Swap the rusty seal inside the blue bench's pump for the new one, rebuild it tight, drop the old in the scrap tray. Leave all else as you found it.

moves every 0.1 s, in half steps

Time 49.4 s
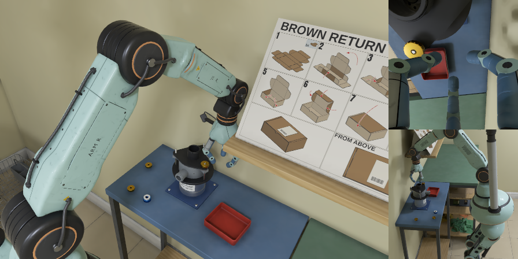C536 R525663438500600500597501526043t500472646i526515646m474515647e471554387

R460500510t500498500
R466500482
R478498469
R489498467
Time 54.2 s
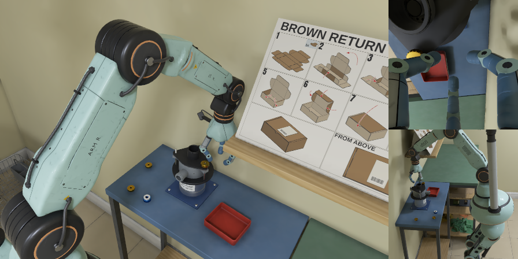C536 R523663440500600500597500526043t500471646i526515646m474515647e469554388

R465500484
R478498469
R488498466
R503500462
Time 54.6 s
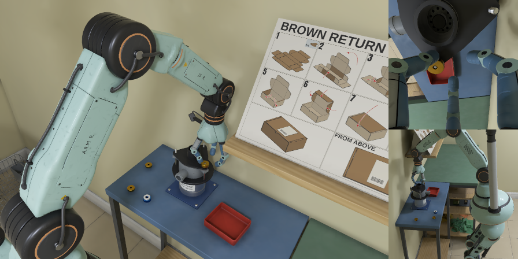C536 R516663436500600500597500525046t500467647i526515646m474515647e465550384

R519500464t500503499
R529500477t500507498
R536500492t500509498
R540500502t500511497
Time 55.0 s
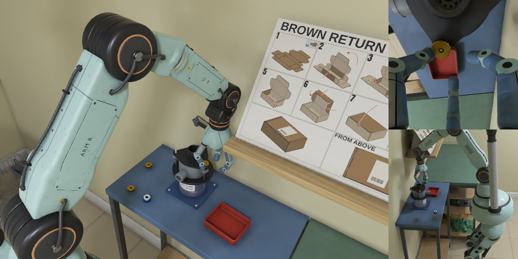C536 R521662430499600500597501526049t500463648i526515646m474515647e467550382

R541500512t500513497
R526500529
R507500542t500499500
R483500544t500496501
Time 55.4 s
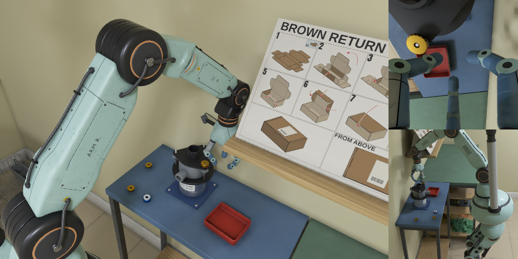C536 R526662435499600500597501526041t500474645i526515646m474515647e471553386

R463500537
R460498510
R467500484
R477500471
